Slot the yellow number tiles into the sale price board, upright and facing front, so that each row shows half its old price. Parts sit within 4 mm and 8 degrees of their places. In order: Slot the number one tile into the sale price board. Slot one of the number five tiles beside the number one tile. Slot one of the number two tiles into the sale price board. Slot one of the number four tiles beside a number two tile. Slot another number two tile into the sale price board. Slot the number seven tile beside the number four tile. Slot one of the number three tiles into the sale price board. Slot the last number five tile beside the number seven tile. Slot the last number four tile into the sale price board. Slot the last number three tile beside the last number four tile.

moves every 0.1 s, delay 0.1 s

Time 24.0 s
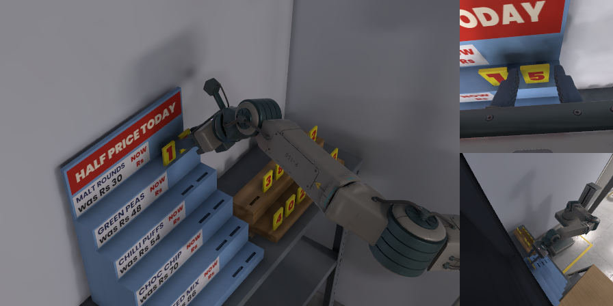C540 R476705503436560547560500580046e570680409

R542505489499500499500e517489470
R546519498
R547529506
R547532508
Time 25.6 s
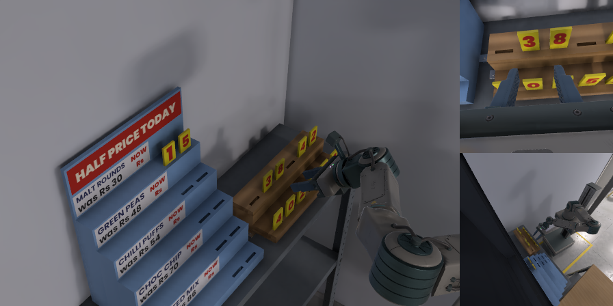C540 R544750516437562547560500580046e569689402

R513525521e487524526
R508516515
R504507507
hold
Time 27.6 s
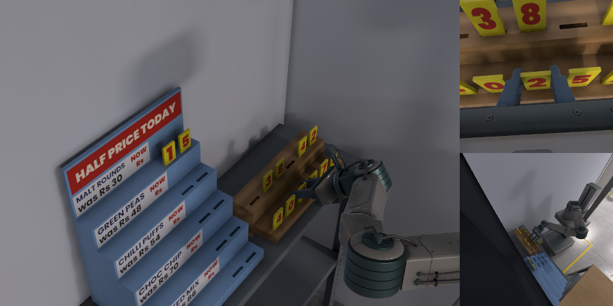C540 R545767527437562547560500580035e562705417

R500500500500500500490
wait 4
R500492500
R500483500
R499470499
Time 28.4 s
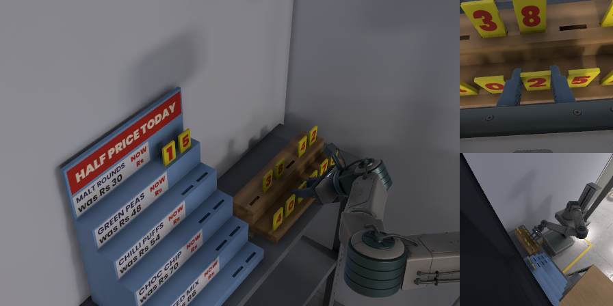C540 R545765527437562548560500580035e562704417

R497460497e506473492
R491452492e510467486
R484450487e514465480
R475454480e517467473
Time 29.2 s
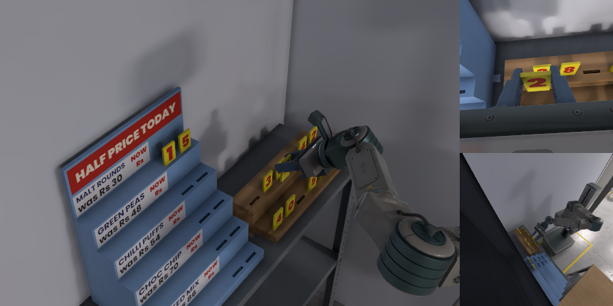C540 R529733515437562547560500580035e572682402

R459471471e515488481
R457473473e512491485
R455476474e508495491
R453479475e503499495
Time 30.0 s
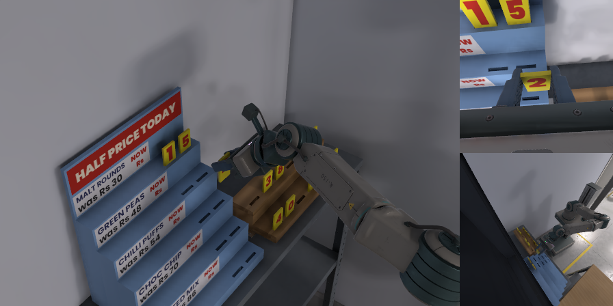C540 R492714495438562548560499580035e578678392

R456491484e488513512
R467493488e490511511
R478495492e493507508
R489497496e496503505
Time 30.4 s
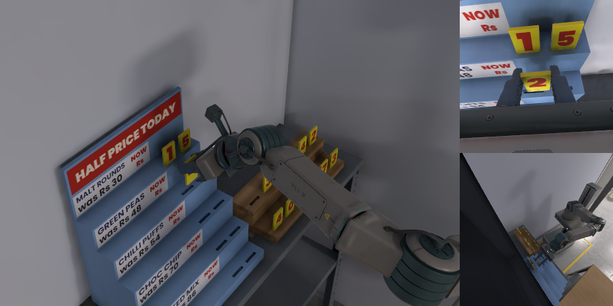C540 R476710489438562548560499580035e574683397

Re499500502
hold
hold
hold
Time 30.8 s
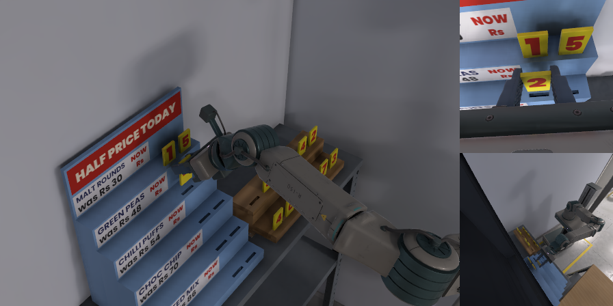C540 R474710489437561548560500580035e573684398

R501505499
R502510499
R502512499
R502511500
R501510500
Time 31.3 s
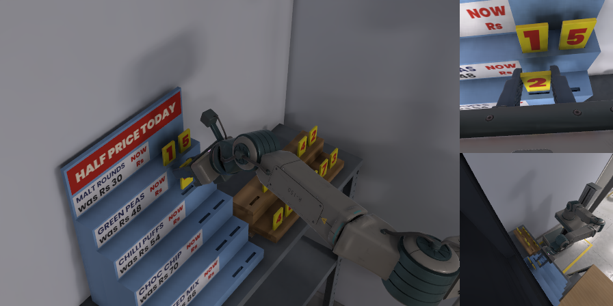C540 R475713488437561548560500580035e573684397

R499509500
R499509500
R500510500
R501511500
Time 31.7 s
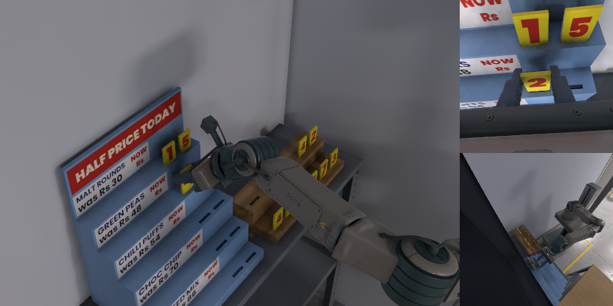C540 R474717488437561548560500580035e573686397

R500511500
R500507500
hold
hold
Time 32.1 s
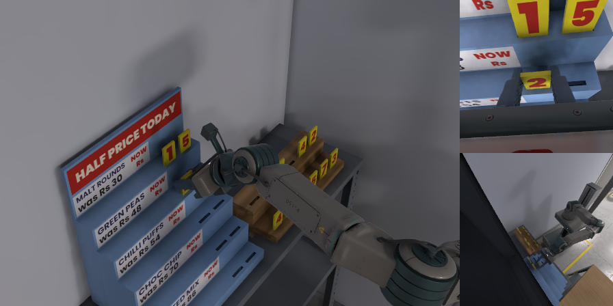C540 R475721488437561548560500580035e573687396

R500500500499500500510
R500500500499500500506e499503500
hold
hold
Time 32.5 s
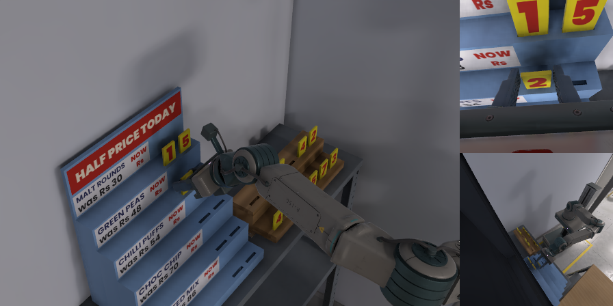C540 R475721488437562547560500580041e572688396

hold
hold
R506497497
R512495492
R523492485
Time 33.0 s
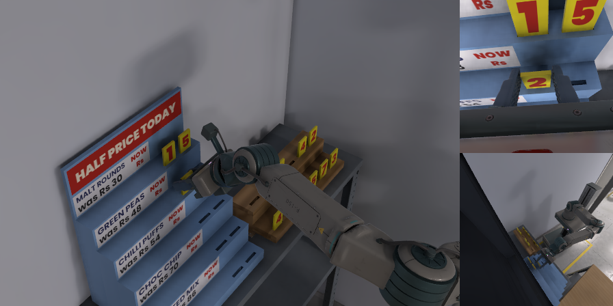C540 R475721488437562547560500580041e573688395

R533493483500500499505
R542503489e522489472
R547516497e519494476
R548526504e515499480
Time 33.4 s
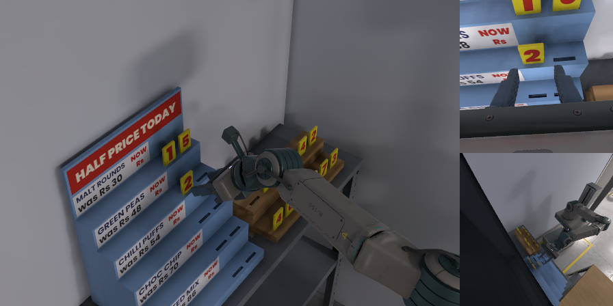C540 R487719482437562547560500580046e580683386

R548530506e512503483
R547531508e507509486
R545533510e503514489
R542534514e496520496
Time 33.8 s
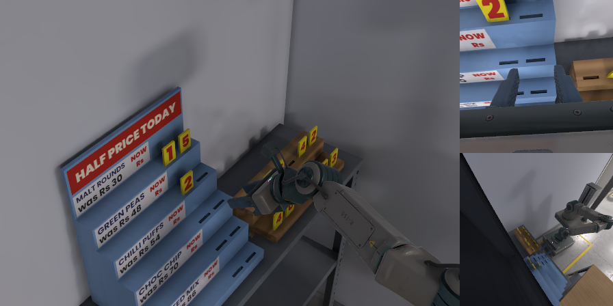C540 R506730484437562547560500580046e585684378

R539536517e491526501
R535536522e486529506
R531537526e481532515
R525536528
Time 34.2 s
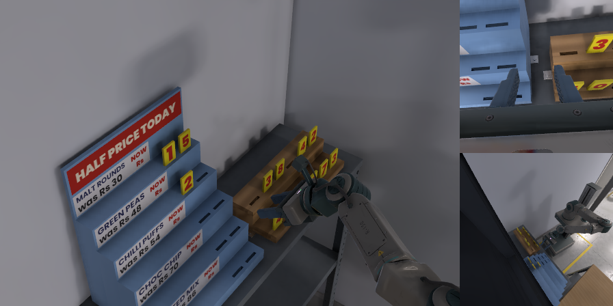C540 R523744490437562547560500580046e582694378

R519532527
R513524521
R508516514
R504508507
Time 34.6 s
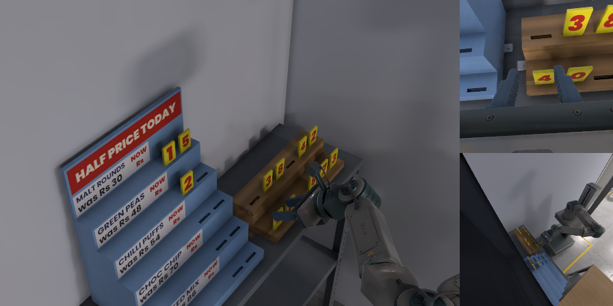C540 R531757500438562547560500580046e575705386

hold
hold
hold
R497504502
R495508503
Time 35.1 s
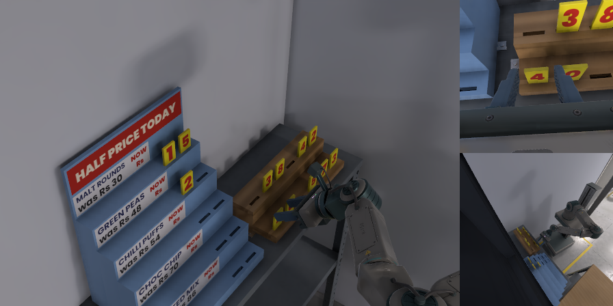C540 R532759502438562547560500580046e573707387

R493513505
R493515505
R493515505
R494511504
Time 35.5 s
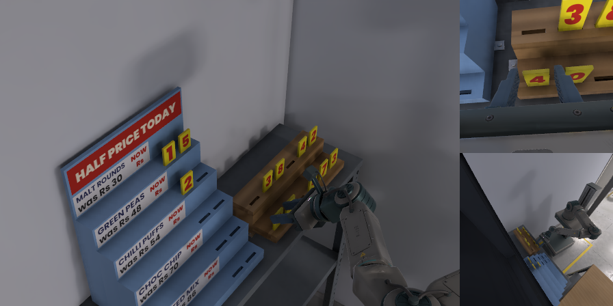C540 R530764504438563547560500580046e572710389

R498507503
hold
R500500500
R500499500500500500460
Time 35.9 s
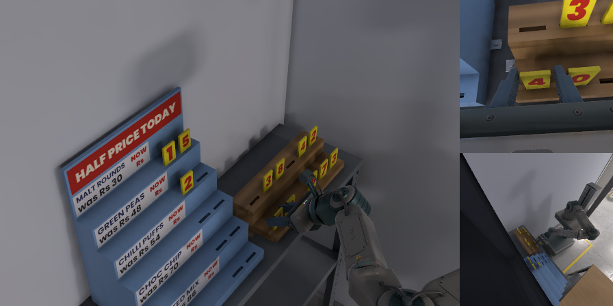C540 R528767505438563547560500580046e571712391

R500499500500500500460
R500499500500500500460
R500500500500500500490
R500500500500500500490e500506500
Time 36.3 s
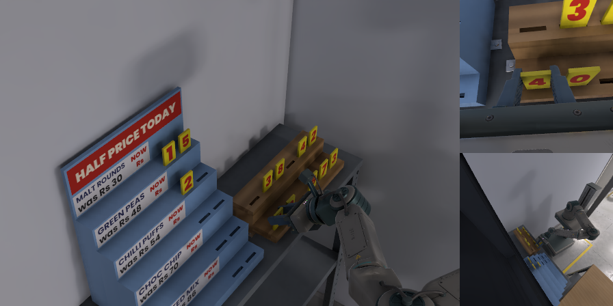C540 R528767505438563547560500580035e571712391

R500500500500500500490e500506500
Re500503500
hold
hold
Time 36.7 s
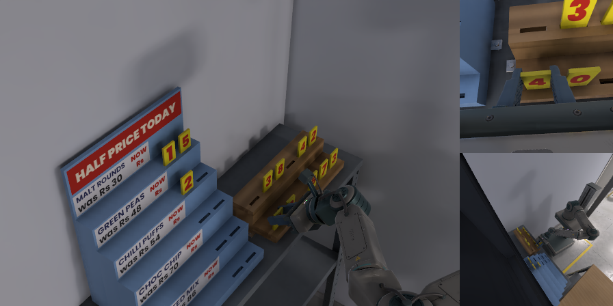C540 R528767505438563547560500580035e571713390

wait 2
R500493500
R500484500
R500471500
R498462499
R494453497
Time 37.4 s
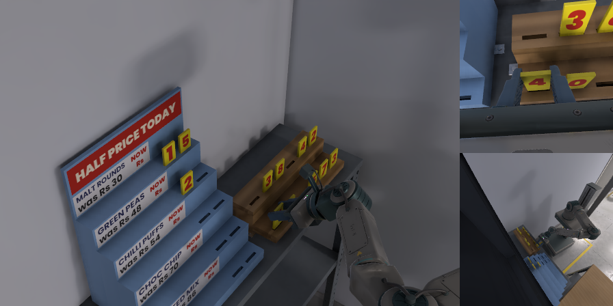C540 R528761505438562547560500580035e572708390

R489449495e509462495
R482449492e511465494
R476452489e512468495
R471454487e512470496
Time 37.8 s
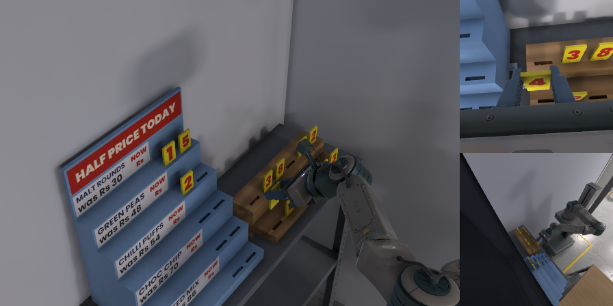C540 R524741503438563547560500580035e575693388

R468457487e510475498
R463460489500499501500e505481503
R459464493e500487508
R455469497e494493514
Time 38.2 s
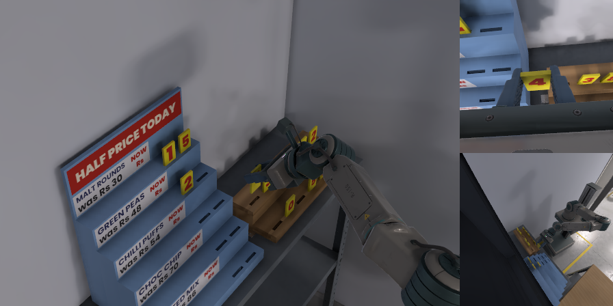C540 R511724498437562547560500580035e579683388

R453474500e490498519
R454480502e487502522
R458485503e487505522
R468490503
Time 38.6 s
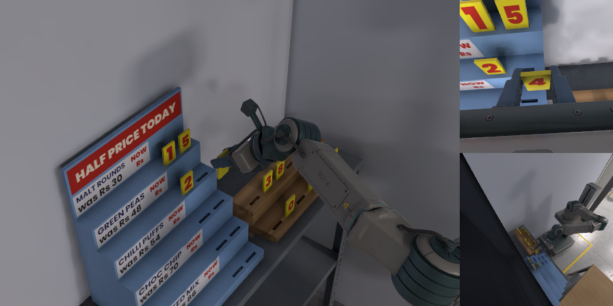C540 R492713498437562547560500580035e575681395

R478494502
R489497502
R497499501500500500500
hold
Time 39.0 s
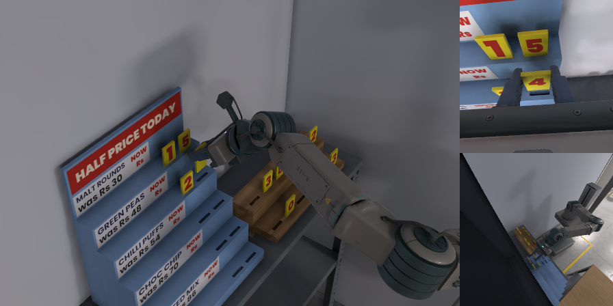C540 R482710499437562547559500580035e572683401

hold
hold
R501505499
R502509499
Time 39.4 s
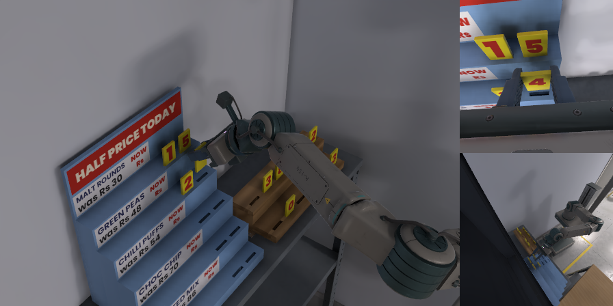C540 R482710499437562547560500580035e572683401

R502512499
R501511500
R500510500
R500509500
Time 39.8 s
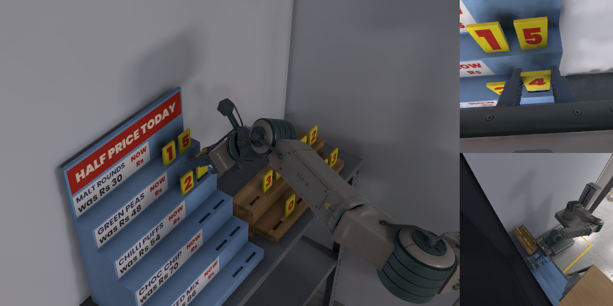C540 R483715499437562547560500580035e572684400

R500509500
R500510500
R500511500
R500511500
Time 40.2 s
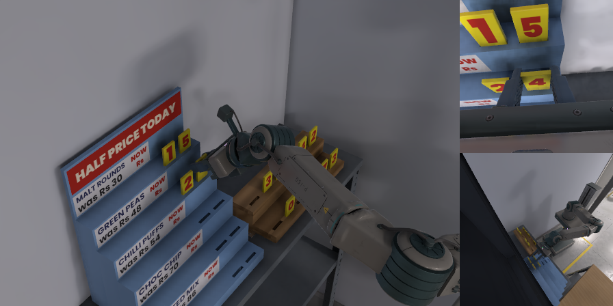C540 R483719499437562547560500580035e572686400

R500507500
hold
hold
R500500500500500500510
R500500500500500500506
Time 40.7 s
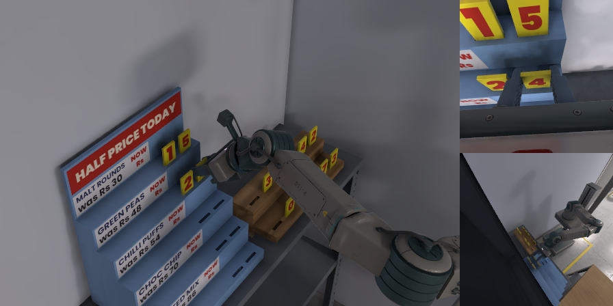C540 R483721499437562547560500580035e571687399

hold
hold
hold
hold
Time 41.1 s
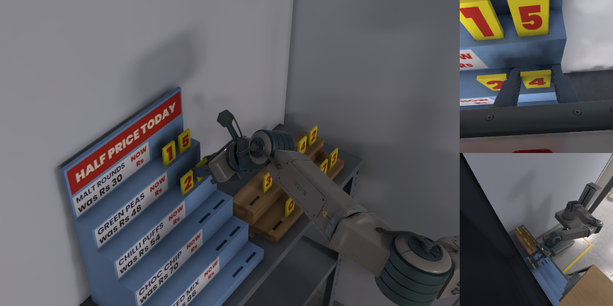C540 R483721498437562547560500580041e571687399

hold
R506497496
R513495492500500500505e507497487
R525491488e512493480
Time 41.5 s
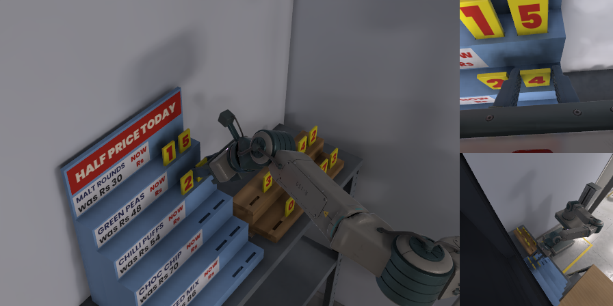C540 R484720498437562547560500580043e572687399

R534491491e515489479
R540497506e511488488
R542507524e502491503
R540514537e495493514
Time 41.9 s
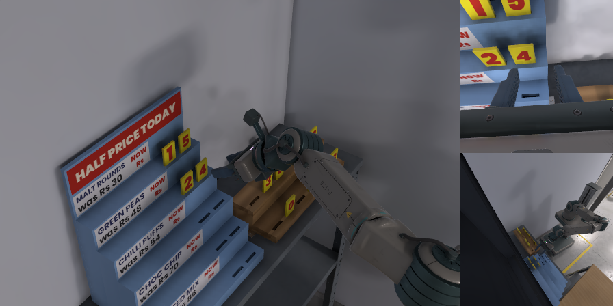C540 R498718497437562547560500580046e577683391

R539516540e491497520
R538515540e488500524
R538516540e487502527
R538516540499500499500e487502530
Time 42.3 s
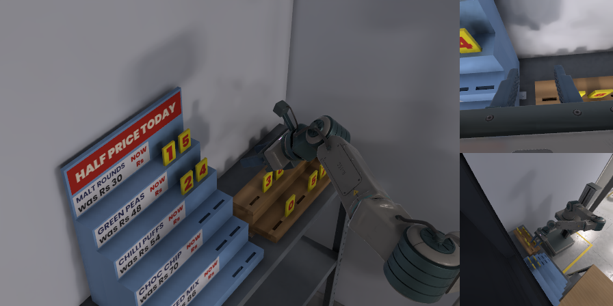C540 R513724512437562547560500580046e574681398

R538516540e487503533
R538515540e487503536
R538515540e488503538
R538515540e489505541
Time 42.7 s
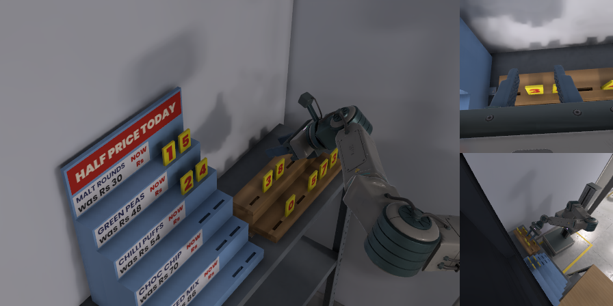C540 R529731528438563546560500580046e569682411

R538515540e490506544
R537516541e492506547
R536517542e494508549
R533518543e496511551
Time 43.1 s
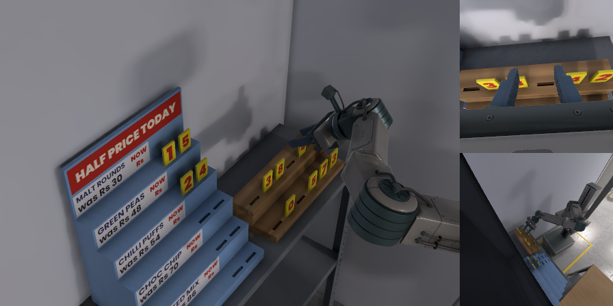C540 R544737544438563546560500580046e565684429

R531518544e499511553
R526517542e501513549
R522516538
R515513529
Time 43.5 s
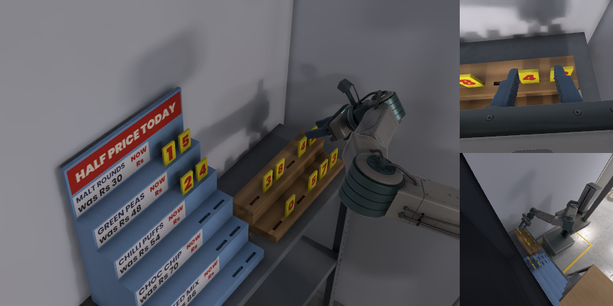C540 R556744561438563546559500580046e564689450

R510509520
R504504510
hold
R500500500
